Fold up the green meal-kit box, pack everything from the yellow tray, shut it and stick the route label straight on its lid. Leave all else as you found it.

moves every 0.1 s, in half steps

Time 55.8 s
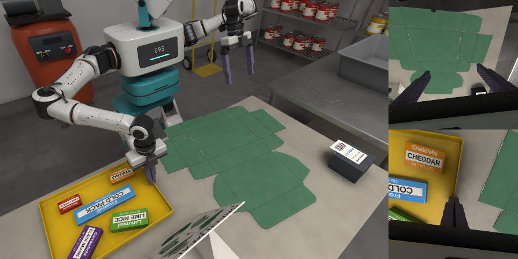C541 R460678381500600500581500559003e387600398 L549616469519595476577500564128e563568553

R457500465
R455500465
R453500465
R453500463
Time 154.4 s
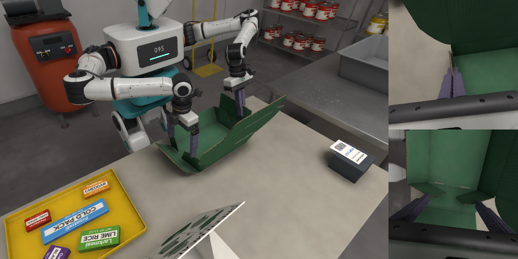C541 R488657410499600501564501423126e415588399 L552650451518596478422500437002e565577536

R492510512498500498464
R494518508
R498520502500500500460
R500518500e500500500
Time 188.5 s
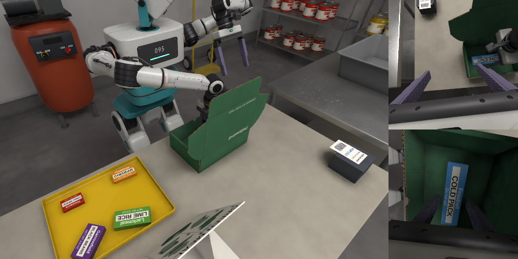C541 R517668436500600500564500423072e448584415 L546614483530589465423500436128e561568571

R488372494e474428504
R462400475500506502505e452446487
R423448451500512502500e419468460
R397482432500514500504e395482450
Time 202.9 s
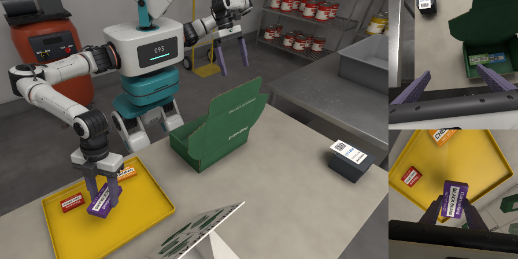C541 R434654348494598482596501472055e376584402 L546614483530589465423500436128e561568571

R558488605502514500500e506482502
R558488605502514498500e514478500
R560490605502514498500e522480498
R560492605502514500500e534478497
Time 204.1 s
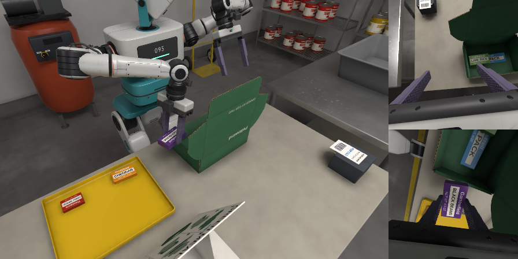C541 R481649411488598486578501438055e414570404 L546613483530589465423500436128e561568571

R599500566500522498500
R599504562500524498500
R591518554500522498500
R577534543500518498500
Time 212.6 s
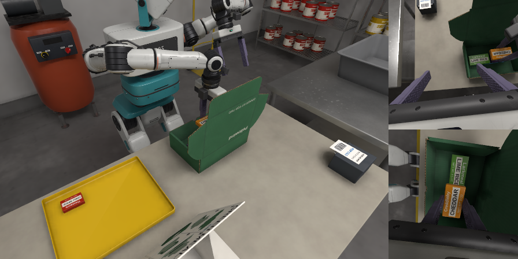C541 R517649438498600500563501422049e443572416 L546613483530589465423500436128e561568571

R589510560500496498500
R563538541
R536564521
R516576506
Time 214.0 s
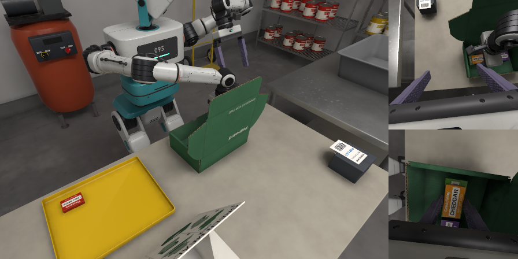C541 R529671446499600500564500423064e459586426 L546614483530589465423500436128e561568571

hold
hold
R498488500
R500442500
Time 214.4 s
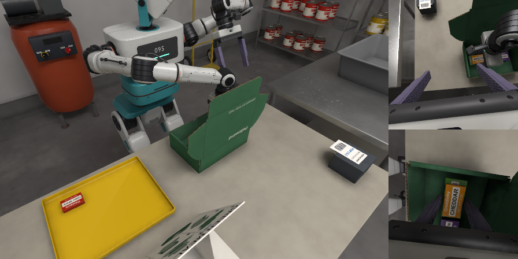C541 R529669446499600500564500423064e459585426 L546614483530589465423500436128e561568571

R494396496
R462402475
R427434451500500500505e427448449
R405466432502502500500e407462436
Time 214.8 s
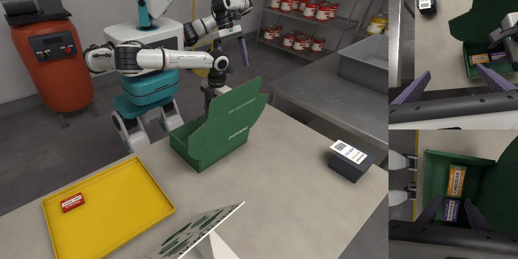C541 R521651440500600499564499423064e449574420 L546614483530589465423500436128e561568572

R393488426502504502503
R387498426
R387500424500502502500
R387500424500502502500
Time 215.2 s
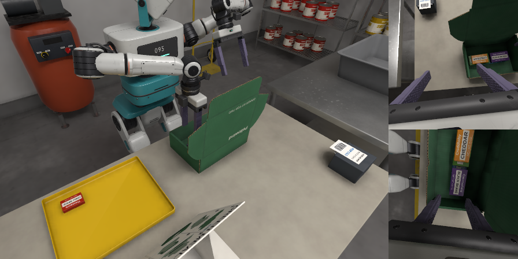C541 R497649424501600499562499422067e424571406 L546614483530589465423500436128e561568572

R387502426e385504470
R387504424500504504500e384506480
R385506426500504504503e384516488
R385508426500502502500e384526496
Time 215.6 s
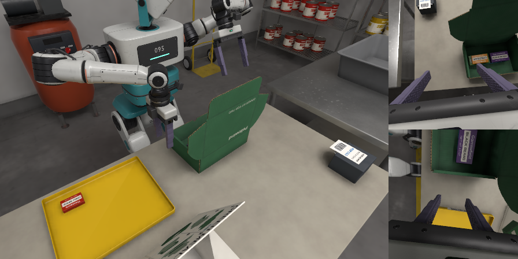C541 R469649405500600499560499420067e397573401 L546614483530589465423500436128e561568572

R385510428500502502504e386528506
R385514428
R387518430500502502500
R385520430500504502500
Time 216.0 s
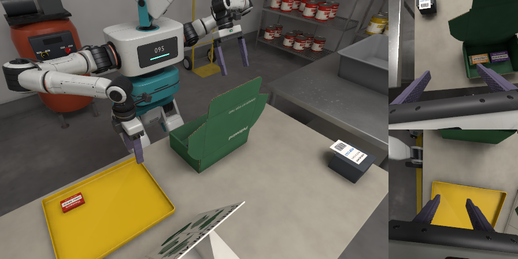C541 R444652389501600500559499419071e373581404 L546614483530589465423500436128e561568572

R385520430
R385522430500502502500
R385524430500502502503
R385524432500504504500
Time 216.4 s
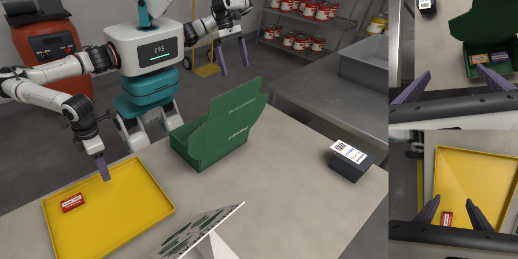C541 R419657374501600500558500418071e355591412 L546614483530589465423500436128e561568572

R385522432498504504504
R385522430498502502500
R393520436
R435514461500502502500
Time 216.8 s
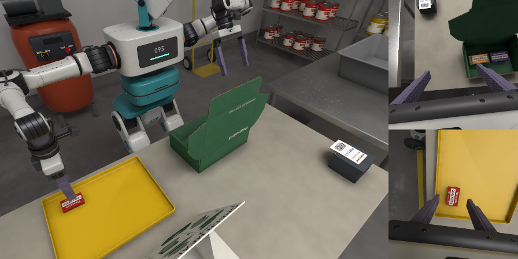C541 R397661361501600500556500417075e347597418 L546613483530589465423500436128e561568572

R478506486
hold
R500500500498500502500
hold
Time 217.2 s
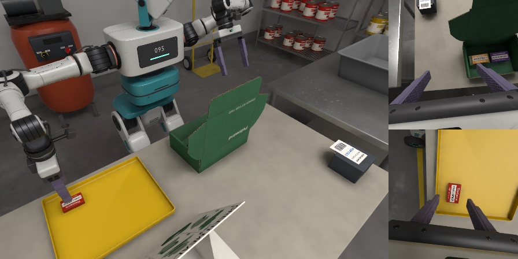C541 R394661360500600500556500417075e347597418 L546614483530589465423500436128e561568571

hold
hold
R502530498500498500488
R502558498500496500484
R500562500
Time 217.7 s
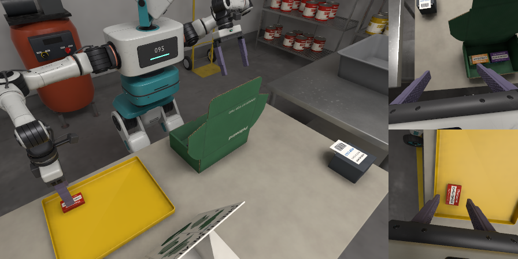C541 R395668359499600500557500418063e347597417 L546614483530589465423500436128e561568571

R500552500
R500544500
R500536500
R500520500
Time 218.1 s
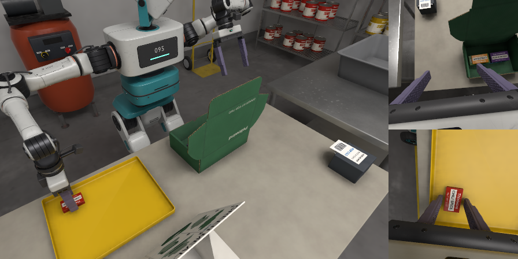C541 R395678359499600500557500418059e348598417 L546614483530589465423500436128e561568571

hold
R500500500
R500500500500498500460
R500500500500498500460
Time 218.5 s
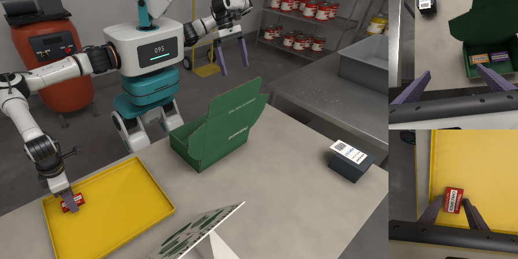C541 R395679359499600500558500418059e348598417 L546614483530589465423500436128e561568571

R500500500500500500460
R500500500500500500460
R500500500500500500490
R500500500500500500490
R500496500500500500490
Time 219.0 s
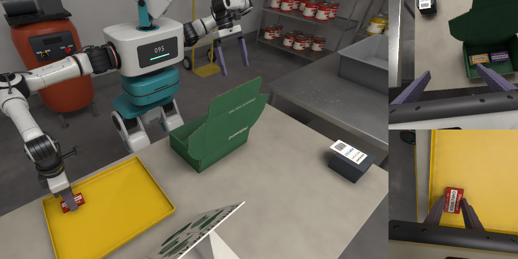C541 R395679359499600500558500418044e348598417 L546614483530589465423500436128e561568571

R500476500
R500454500
R500444500
R500448502
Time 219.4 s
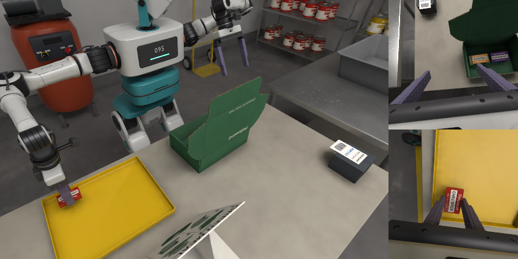C541 R395670359500600500558500418044e347598418 L546614483530589465423500436128e561568571

R500468500
R500490500
hold
hold
R522460512
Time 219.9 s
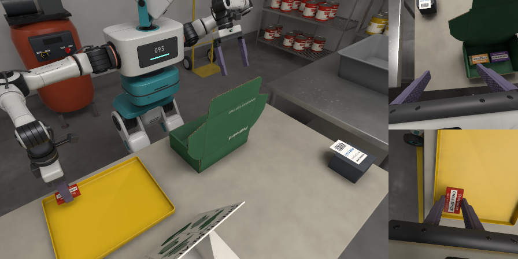C541 R395666360499600500558500418044e347598418 L546614483530589465423500436128e561568571

R546426527
R571440543e518480488
R591472556500498500500e526474480
R601486560
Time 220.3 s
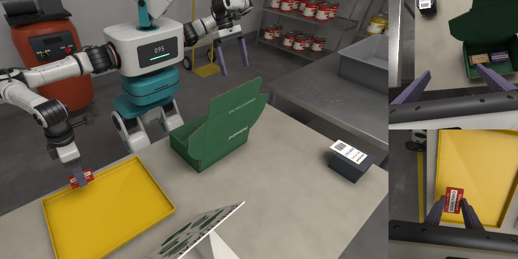C541 R407655367499600499558500419044e351594415 L546614483530589465423500436128e561568571

R601488562502498498500
R601490562
R603490562502498498500
R603490562
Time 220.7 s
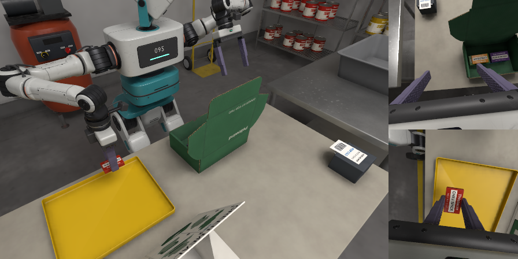C541 R429652380499600499559500419044e362587408 L546613483530589465423500436128e561568571

R601488562e577462471
R601490562500498498500e580462475
R601492562e586468480
R601494562502498498500e592474484
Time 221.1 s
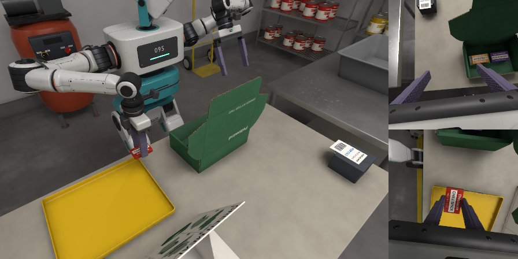C541 R455650396499600499560500420044e381579402 L546614483530589465423500436128e561568571

R601494560502498498500e598476490
R603494560500496498500e602480496
R601496560e604482504
R601500560500498498500e604486512
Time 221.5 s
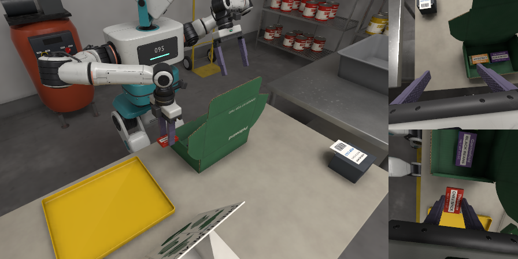C541 R478649410499600500562500421044e404574401 L546613483530589465423500436128e561568571

R601500560500498498500e606494518
R601502560500496498500e604496526
R597508558
R573534543500498498500
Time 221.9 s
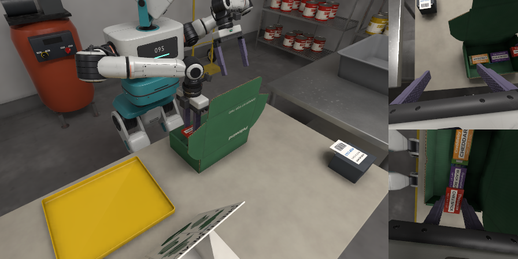C541 R497649422499600500563501423044e428573407 L546614483530589465423500436128e561568571

R546562525
R520576510
R504576502
R500560498
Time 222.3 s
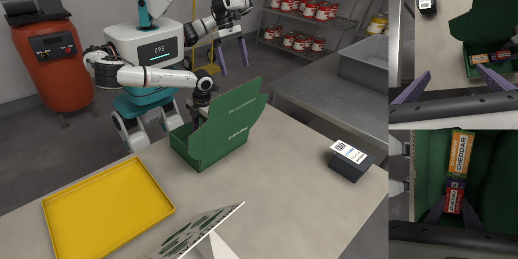C541 R506663427499600500564500423044e436581408 L546614483530589465423500436128e561568571

R498538498
R500518498
hold
hold
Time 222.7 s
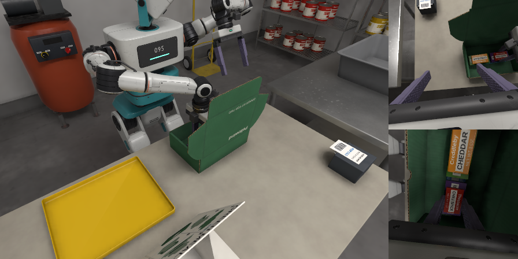C541 R506669427500600500564500423044e436584408 L546613483530589465423500436128e561568571

hold
R498506498500500500515
hold
hold
hold
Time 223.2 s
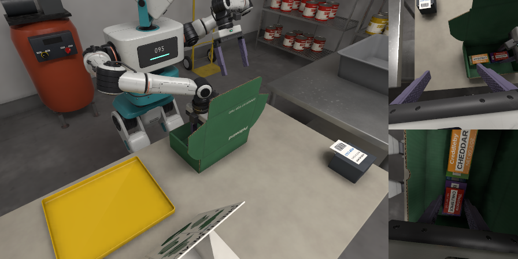C541 R506670427499600500564500423059e436584408 L546614483530589465423500436128e561568571

R500500500
hold
R500472500
R502422500
R496388498500504498504e480440508
